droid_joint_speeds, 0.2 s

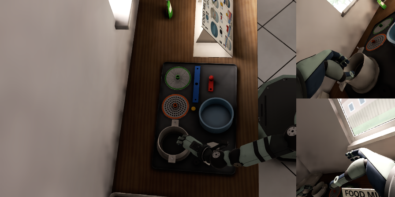R joints 149 21 -7 111 -58 12 25, 554 -106 1154, 13 97 -20, 99 -12 8, 81, tips 13 -10 103, 18 89 104, 3 90 105, -11 90 102. L joints 105 69 40 69 -10 -32 -86, 591 447 893, 37 -22 -90, -78 46 -43, 26, tips 13 -20 104, 18 -59 105, 4 -58 105, -10 -59 102. Torso joints 698. Base. Camera 494 952 2463, 16 -40 -90, -99 -11 -13

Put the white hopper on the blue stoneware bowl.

[0.00, 0.00, 0.00, 0.00, 0.00, 0.00, 0.00, 0.00, 0.000, 0.000, 0.000, 0.000, 0.000, 0.000, 0.000, 0.000, 0.000, 0.000, 0.000, 0.000, -0.05, -0.02, 0.02, -0.05, -0.03, -0.02, 0.02, 0.68, 0.000, 0.000, 0.000, 0.000, 0.000, 0.000, 0.000, 0.000, 0.000, 0.000, 0.000, 0.000, 0.000, 0.000, 0.000, 0.00]
